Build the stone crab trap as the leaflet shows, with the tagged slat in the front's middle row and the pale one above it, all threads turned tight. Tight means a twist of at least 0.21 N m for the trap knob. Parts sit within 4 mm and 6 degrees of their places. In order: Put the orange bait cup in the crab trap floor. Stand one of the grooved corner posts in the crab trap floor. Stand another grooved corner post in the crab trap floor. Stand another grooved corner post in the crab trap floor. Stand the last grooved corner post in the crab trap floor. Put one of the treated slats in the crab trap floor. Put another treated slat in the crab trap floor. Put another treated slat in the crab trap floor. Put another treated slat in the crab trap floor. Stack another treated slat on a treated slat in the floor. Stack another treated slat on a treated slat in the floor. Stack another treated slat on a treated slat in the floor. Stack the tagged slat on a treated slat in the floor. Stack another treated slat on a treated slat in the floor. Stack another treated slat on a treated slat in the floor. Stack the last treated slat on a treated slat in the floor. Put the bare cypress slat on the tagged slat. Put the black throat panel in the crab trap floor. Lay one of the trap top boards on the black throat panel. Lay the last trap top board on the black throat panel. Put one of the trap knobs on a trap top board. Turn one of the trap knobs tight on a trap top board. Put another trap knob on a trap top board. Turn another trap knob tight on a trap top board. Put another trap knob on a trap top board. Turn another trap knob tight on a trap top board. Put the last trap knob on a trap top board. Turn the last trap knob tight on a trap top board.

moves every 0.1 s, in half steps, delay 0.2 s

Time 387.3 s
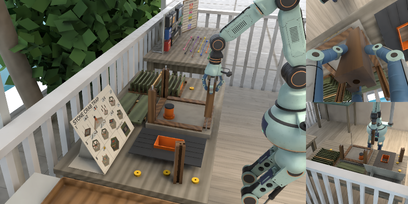C528 R582664594500600499403500475040t500471646i522512646m474515646e649545588

R503566497
R503550497
R503536499
R503528499
R501526498t499510497i497497499m509491496
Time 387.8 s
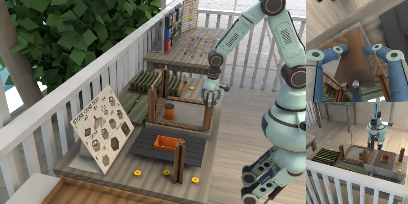C528 R582683594500600500403500475039t500472646i521512646m473515646e636551589

R501514498t500503499i499499500m503497499
R503504499t500499500i501501500m499500500
Rt500497500i503502500m498501500
Rt500495500i505502500m496502500
Rt500490500i511506500m492504500
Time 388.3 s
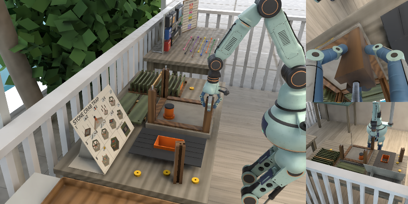C528 R583687594500600500403500475042t500471647i522513646m472516647e632553590

Rt500492500m491505500
Rm497502500
Rt500499500i503502500m501500500
hold
hold
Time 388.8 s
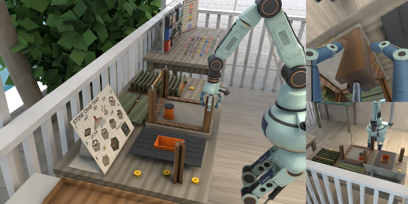C528 R583687594500600499403500475063t500461647i533519646m465520647e632553590

hold
R498472499
R498442499
R500420500
R501414498
R495414492500496500500
R484424479500492500500i501501500
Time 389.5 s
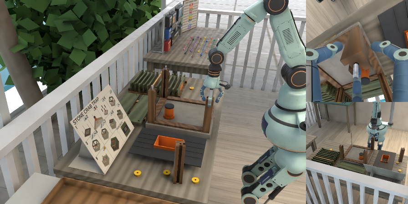C528 R583676594500600500403500475062t500461647i534519646m466520647e640549589

R461454444501484498500
R436482409501476498500
R425500394500472500500
R424506392500472500500
R428508391497472501500
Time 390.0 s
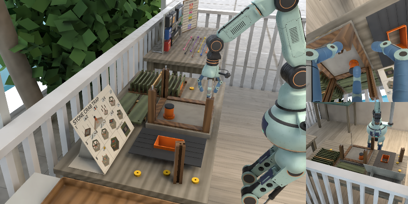C528 R575660582500600500407500464062t500461647i534520646m466520647e645546585

R430510387497472501500
R430512385499472502500
R433516384499472502500
R440518383497472501500
R445520380497472501500
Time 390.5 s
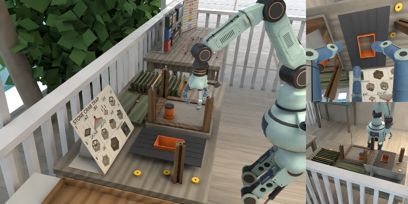C528 R555662552500600501420501441063t500461647i534520646m466520647e627556573

R452522381499474502500
R455526378499474502500
R457532383499472502500
R462538393499474502500
R474546428497482501500
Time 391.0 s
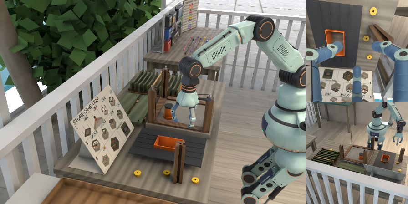C528 R541667519500600501437501422063t500461647i534520646m466520647e613574555

R489546468497490501500
R497530492
hold
hold
R498500499
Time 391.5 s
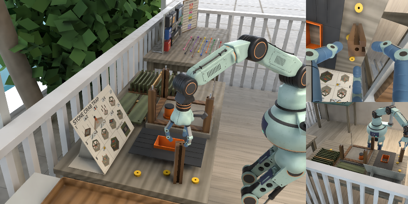C528 R535676502500600501449500414063t500461647i534520646m466520647e607590545

hold
R500502500
R502514501
R503530499
R501550498
R500562500
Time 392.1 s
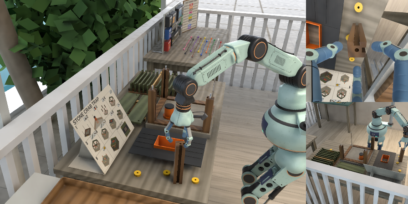C528 R535678502500600500449500414063t500461647i534520646m466520647e606590545

R502558501
R500544500
R500534500
R500524500
R500514500
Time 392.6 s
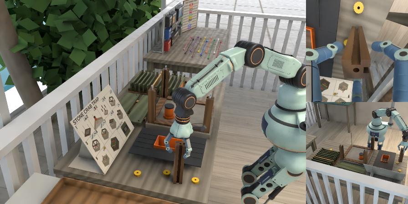C528 R535692502500600500449500414063t500461647i534520646m466520647e604596544

hold
R500500500
Rt500512500i490494500m510494500
hold
Rt500512500i490494500m511494500
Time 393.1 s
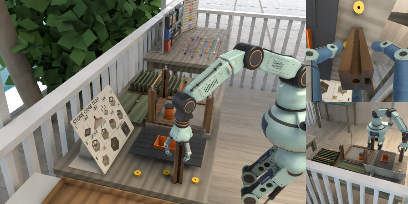C528 R535696502500600500449500414062t500461647i534520646m466520647e603598543

Rt500499500i496498500m511494500
Rt500503499m502499499
Rt500508497i492494497m505497497
Rt500511496i490493496m505497496
Ri490492496m507496497
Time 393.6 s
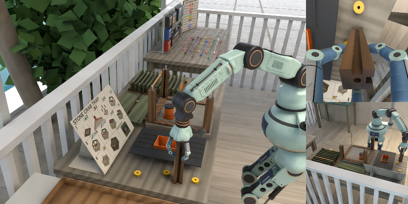C528 R535696502500600500449500414041t500470647i526516647m478513647e603598543

R500492500t500510497i489491495m507495497
R500476500t500511496i488489494m509495496
R500466500m509494496
R500464500t500512496
R500472500m509495496
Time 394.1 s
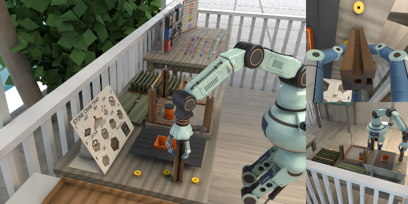C528 R535692502500600500449500414039t500472646i525516646m479512645e604596544

Ri488488494
hold
hold
R498474512500506500500
R495446530500514500500
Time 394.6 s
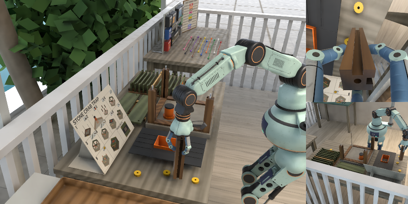C528 R535688502500600500449500414039t500472646i525516646m479512645e605594544

R490426560500524500500
R486422587500528500500i489488494m508495497
R482422602500530500500
R483426607500530500500
R484430609500530500500
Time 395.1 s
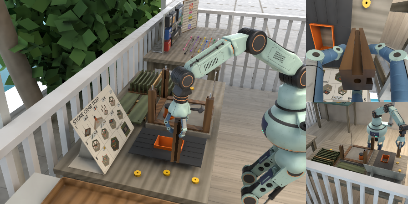C528 R533672517499600500434499425039t500472646i526515646m479512645e607584552

R482430613501530498500
R480434612501530498500
R480436612502530501500i488487494m507495497
R486436610502530501500
R490434614500530500500
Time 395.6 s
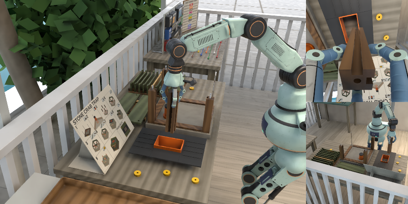C528 R528653548499600499415499447039t500472647i526515646m479512645e610573568

R501440616501530498500
R511442618501532498500
R522446616500532500500
R535448616502532501500
R548454615502532501500i489487494m506496497
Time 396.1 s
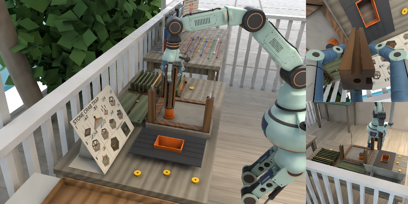C528 R528636580499600499404499474039t500471647i526515646m480512645e614568582

R558460610501532498500
R567464605501532498500
R576468602501532498500m505496498
R585474597500530500500
R589478592500530500500
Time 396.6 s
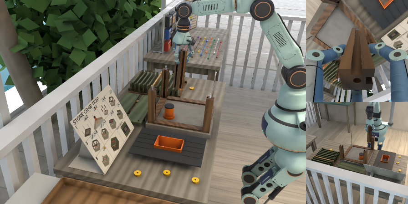C528 R543625610499600499400499504039t500471647i526514646m480512645e626557593

R592480591501530498500
R592480591501528498500
R592480591501528498500
R592482591501530498500m504495498
R593484592501530498500
